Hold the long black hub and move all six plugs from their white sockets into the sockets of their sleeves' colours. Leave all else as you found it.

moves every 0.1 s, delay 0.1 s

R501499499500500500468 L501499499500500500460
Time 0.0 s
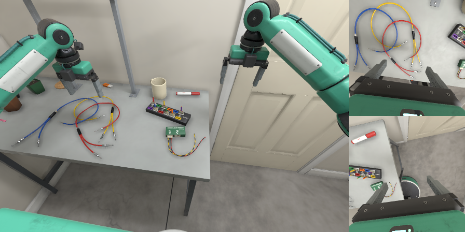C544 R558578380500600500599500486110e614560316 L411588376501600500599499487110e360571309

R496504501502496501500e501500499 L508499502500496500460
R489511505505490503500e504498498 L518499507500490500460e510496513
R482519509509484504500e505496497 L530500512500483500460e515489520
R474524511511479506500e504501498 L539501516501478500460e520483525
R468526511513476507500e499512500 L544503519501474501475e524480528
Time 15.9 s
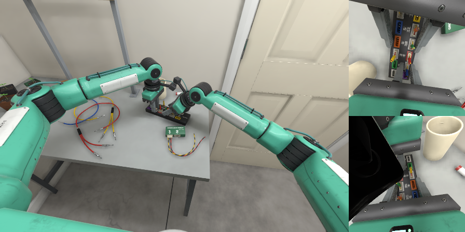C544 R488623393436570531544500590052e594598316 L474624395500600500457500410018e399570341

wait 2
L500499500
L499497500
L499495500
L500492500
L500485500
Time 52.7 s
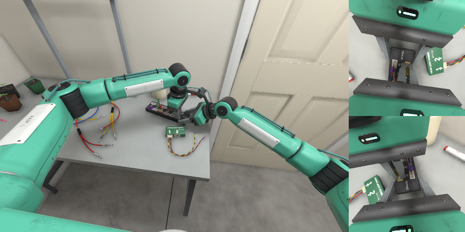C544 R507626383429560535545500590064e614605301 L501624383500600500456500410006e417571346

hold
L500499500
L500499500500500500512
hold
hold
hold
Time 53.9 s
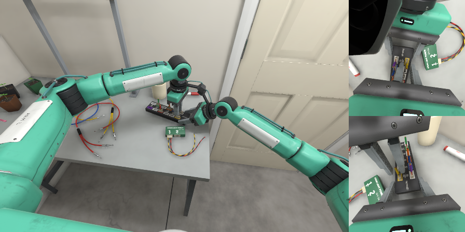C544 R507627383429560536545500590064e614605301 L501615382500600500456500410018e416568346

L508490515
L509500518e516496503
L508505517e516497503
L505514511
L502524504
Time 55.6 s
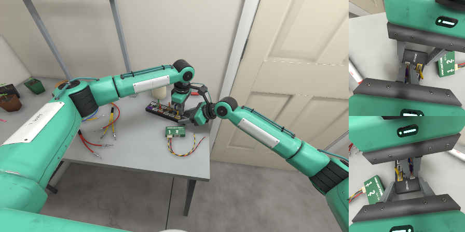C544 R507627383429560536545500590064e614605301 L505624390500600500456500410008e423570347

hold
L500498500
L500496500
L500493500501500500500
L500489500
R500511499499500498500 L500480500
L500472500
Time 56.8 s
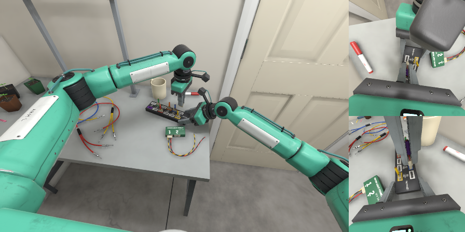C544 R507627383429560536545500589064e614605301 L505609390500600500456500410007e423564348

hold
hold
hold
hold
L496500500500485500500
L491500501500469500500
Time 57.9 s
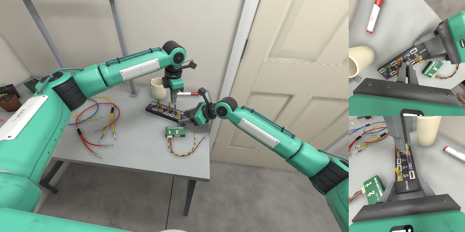C544 R507627383429560536545500589064e614605301 L495608393500600500545500411007e416563346

L461499510500441500500e475502493
L461500509500441500500e476501493
L463500509500441500500e477502492
L468500508500441500500
L473499506501442500500
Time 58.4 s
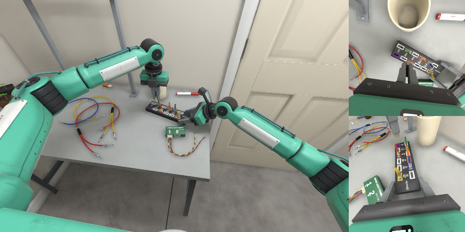C544 R507626383429560536545500589064e614605301 L475607398500600500600500497007e403565342

L479501505501442500500
L486503503500445500500e494504497
L492509502500453500500e497504498
L497514501501463500500
L499519500501476500500
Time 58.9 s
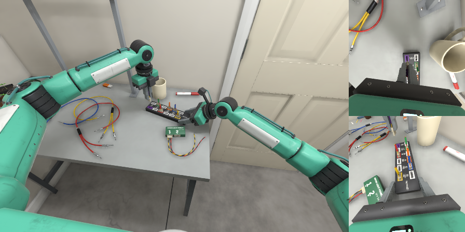C544 R507627383429560536545500589064e614605301 L466610400500600500560500580006e397567340

L500520499500487500500
L500519499
L501514500
L501507500500500500500
hold
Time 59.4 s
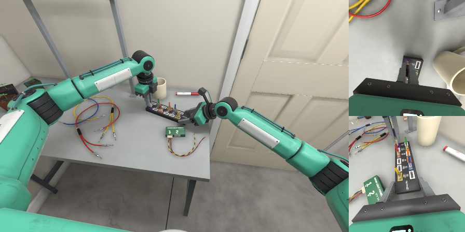C544 R507627383429560536545500589064e614605301 L466620400500600500545500589006e397572339

hold
L500500499
L500501500
L500502500
L500502500
hold
L500501499
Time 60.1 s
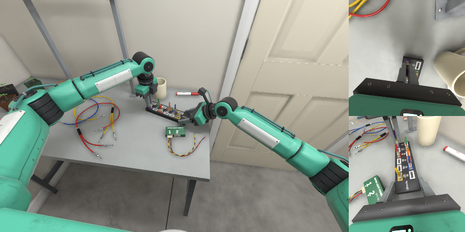C544 R507627383429560536545500589064e614605301 L466620400500600500545500590006e397573339

L500502499
hold
R500511498 L500502500
hold
hold
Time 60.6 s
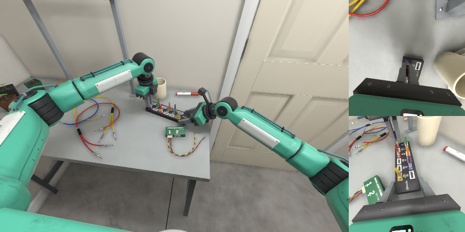C544 R507627383428560536545500589064e614605301 L466621400500600500545500590006e397573339

L500504500
L500508500
L500510500
L500511500
L500513500
L500516500
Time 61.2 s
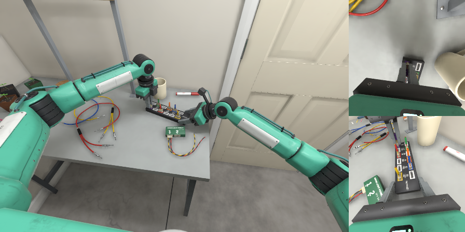C544 R507627384429560536545500589064e614605301 L466623400500600500545500590006e397574339

hold
hold
L500507500
L500502500
L500499500
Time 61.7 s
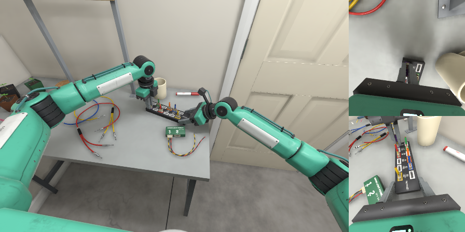C544 R507627384429560536545500589064e614605301 L466624400500600500545500590006e397575339

L500498500
hold
hold
hold
L500499500501499500512
R500508498
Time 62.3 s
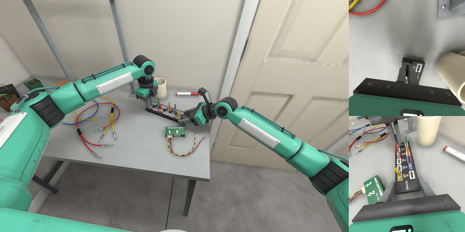C544 R507627383428560536545500589064e614605301 L466624400500600500545500589006e397575338

R500506498499500498510 L500498499500500500500
R500504498 L500488499
R500502499 L501474499e501487503
L504461498e503479505
R500496498 L509454497e509479507
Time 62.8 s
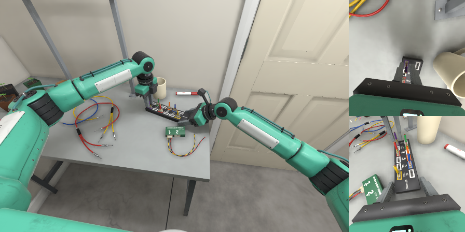C544 R507628383429561535545500589074e614605300 L466618399500600500544500590018e397572338

R502485497 L519455497e518481510
R506475496 L526462497
R518470491 L525470497
R529473485 L520477497
R530479484 L511487498
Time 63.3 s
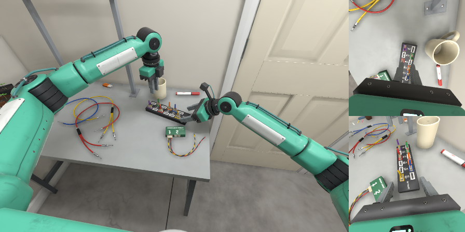C544 R511619381430562535545500589074e618601300 L476598399500600500544500590018e404562342

R524485486
R512492492 L499500499
R504497497
hold
hold
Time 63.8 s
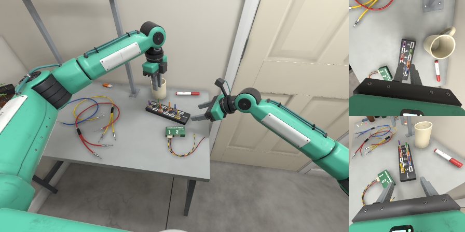C544 R521612376430561535545500589074e626598294 L478595398500600500544500590018e407561343

hold
hold
hold
L500499498
hold
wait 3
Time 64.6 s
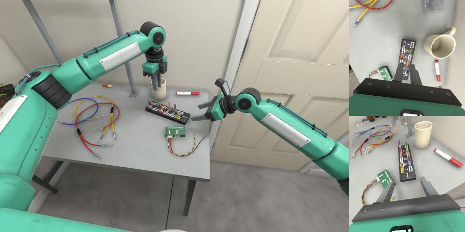C544 R521612376429562535545500589074e626598294 L478595398500600500544500590018e406561343

hold
hold
hold
hold
hold
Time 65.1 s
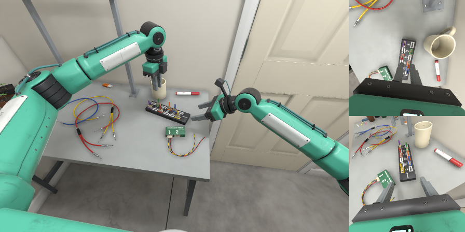C544 R521612376429562535545500589074e626598294 L478595398500600500544500590018e406561343

done
